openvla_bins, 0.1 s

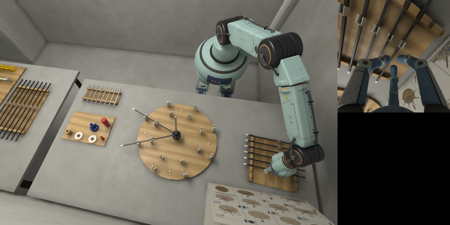R 465 255 839, 5 48 88, -24 86 -45, 19, tips 0 -18 147, 15 9 147, -15 9 147. Base. Camera 929, -5 -47 -88

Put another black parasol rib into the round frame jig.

128 130 132 128 128 128 35 128 128 128 128 128 128 128 128 128 128 128 128
